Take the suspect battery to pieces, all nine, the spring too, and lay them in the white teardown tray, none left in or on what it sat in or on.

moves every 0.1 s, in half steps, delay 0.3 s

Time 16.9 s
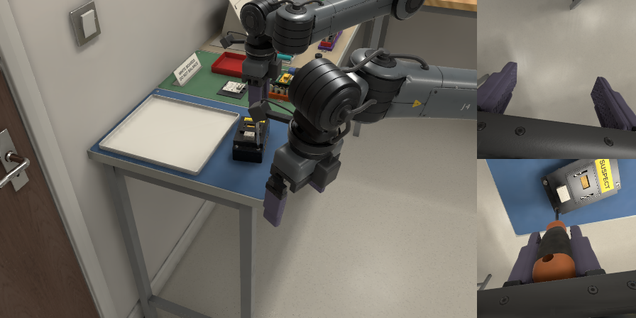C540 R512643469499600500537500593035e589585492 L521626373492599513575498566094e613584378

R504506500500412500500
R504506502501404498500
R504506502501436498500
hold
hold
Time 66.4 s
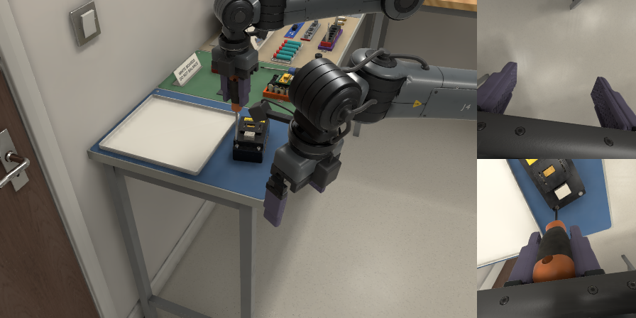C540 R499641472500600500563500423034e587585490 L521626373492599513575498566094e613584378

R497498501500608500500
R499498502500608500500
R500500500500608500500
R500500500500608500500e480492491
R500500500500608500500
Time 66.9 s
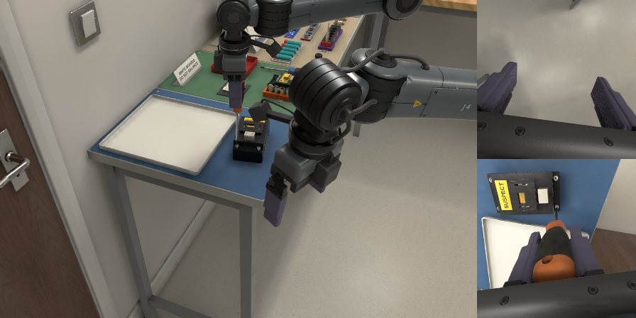C540 R499641472500600500465500407034e586584490 L521626373492599513575498566094e613584378

R500500500502608501500
R500500500502608501500
R500500500500608500500
R498498499500608500500
R500498500500606500500e488494493
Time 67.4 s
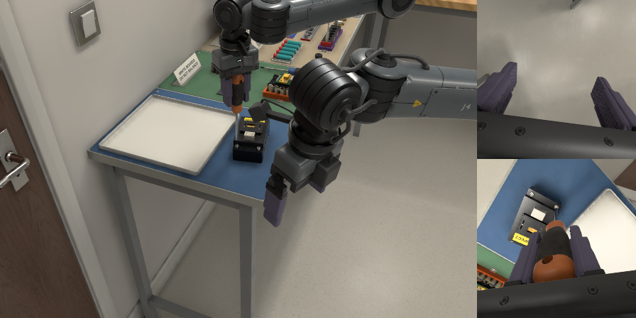C540 R499641472500600500404500474034e580582488 L522626373492599513575498566094e613584378

R501500498500606500500e499500502
R502502501500608500500e503502503
R500500500500610500500e500500500
R500500500500602500500e499498497
R500506500500562500500
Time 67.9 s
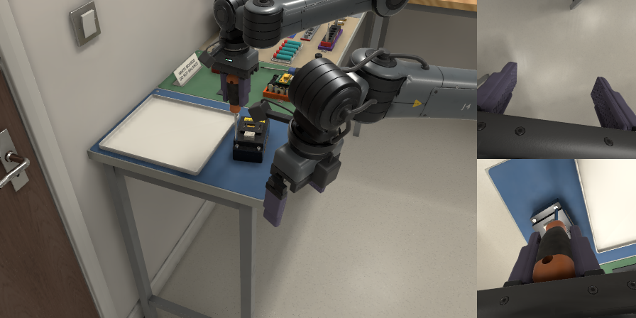C540 R499641472500600500428500570034e578581486 L522626373492599513575498566094e613584378

R500510500e507502494
R500506500500494500500
R501504503500478500500
R502504501500442500500
R502504501502408501500
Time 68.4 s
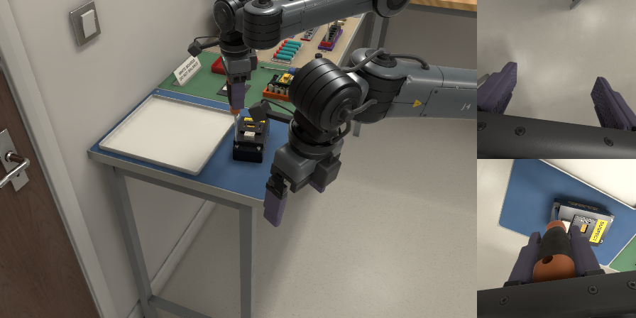C540 R499643472500600500479500598034e578581485 L521626373492599513575498566094e613584378

R502504501500392500500
R501504503501390498500
R502504501503390499500
R504504502502388501500
R501504503502388501500
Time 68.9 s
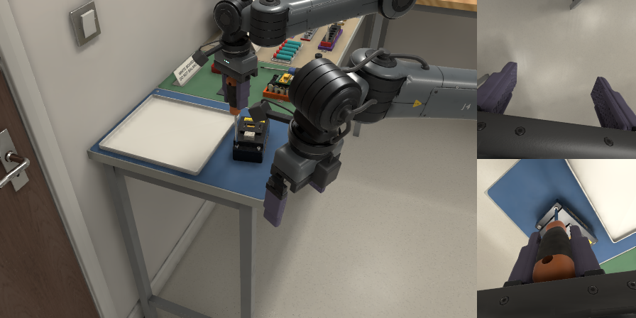C540 R499643472500600499419500559034e583583488 L521626373492599513575498566094e613584378

R501504503502390501500
R501504503502390501500
R501504503502390501500
R499504502502388501500
R499504502502388501500
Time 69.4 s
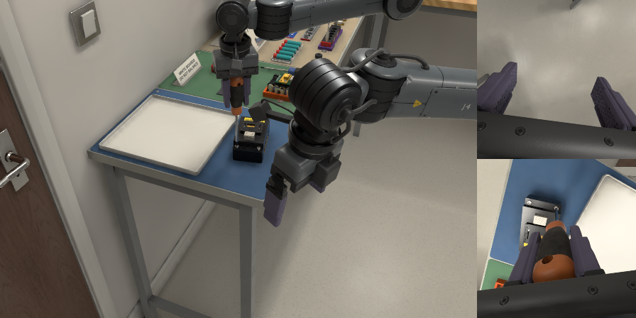C540 R499642472500600499413500451034e587585490 L521626373492599513575498566094e613584378

R499504502502390501500
R502504501502390501500
R502504501502390501500
R502504501500388500500
R500504500500388500500
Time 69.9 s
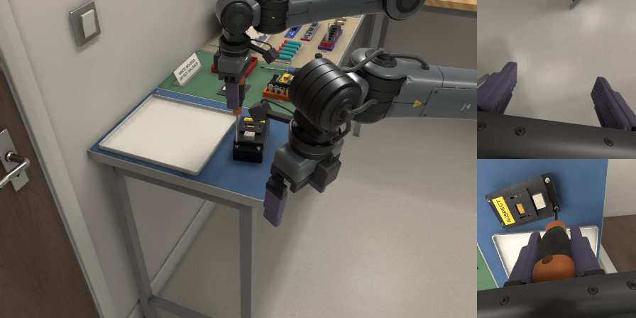C540 R499642472500600499489499401034e587585490 L521626373492599513575498566094e613584378

R500504500502388501500
R502504501502390501500
R502504501500390500500
R502504501500388500500
R500504500500388500500
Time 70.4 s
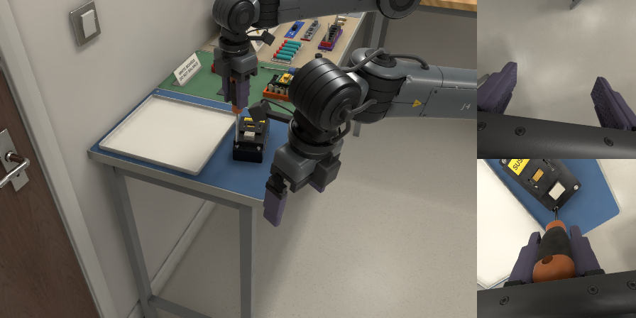C540 R499642472501600500581499441034e584584490 L521626373492599513575498566094e613584378

R502504501500390500500
R502504501500390500500
R502504501500388500500e477492514
R502504501500388500500e489496511
R502504501500390500500e499500508
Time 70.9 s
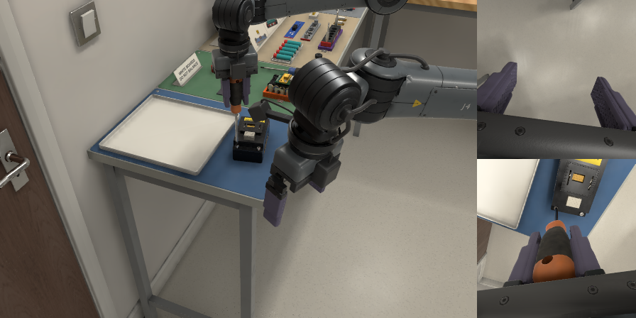C540 R499642472501600500587499549034e577581491 L521626373492599513575498566094e613584378

R502504501500390500500e502502505
R502504501500388500500e503502503
R502504501500396500500e503502503
R502504501500436500500
hold
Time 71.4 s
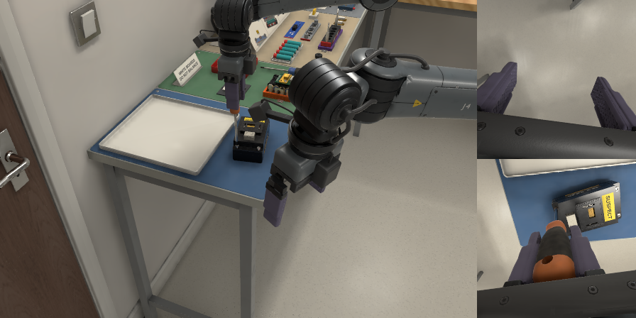C540 R499642472501600500511500599034e576581492 L521626373492599513575498566094e613584378

R502504501500494500500
hold
hold
R502494501502508501500
R504488502500524500500
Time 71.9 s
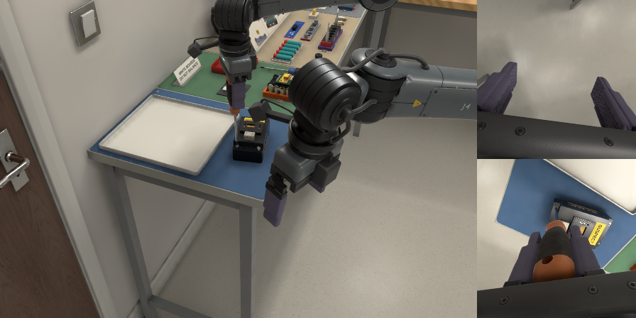C540 R499642472500600500472500596034e576581492 L521626373492599513575498566094e613584378

R502490501500558500500
R500496500500588500500
R500498500502602501500
R500498500502606501500
R500500500500604500500
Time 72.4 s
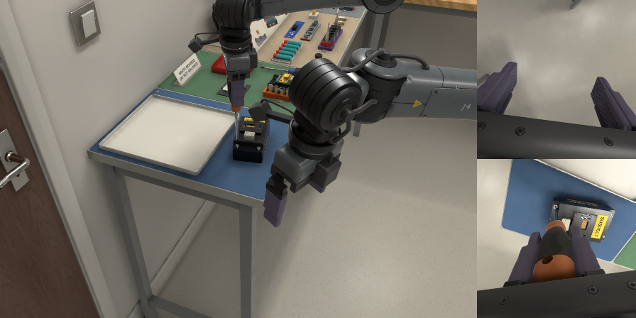C540 R499641472500600500504500600034e579582489 L521626373492599513575498566094e613584378

R500500500500604500500
R500500500502604501500
R500500500502604501500
R500500500501604503500
R498498499499606502500
